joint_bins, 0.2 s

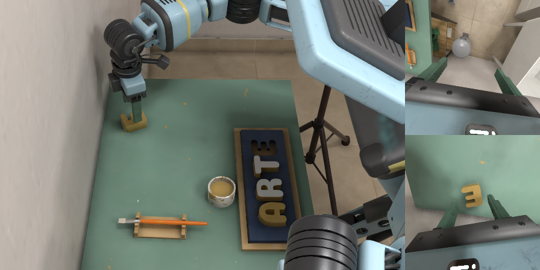R joints 130 27 -99 62 -83 88 -168, 659 -229 61, -1 -1 -100, -38 93 0, 67. L joints 35 123 20 94 125 -105 15, 395 477 330, 0 0 -100, 0 100 0, 110. Torso joints 298. Base. Camera 525 749 1016, -3 -68 -73, -100 2 2

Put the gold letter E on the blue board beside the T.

123 128 127 128 126 123 130 130 128 128 128 128 128 128 128 255 128 128 128 128
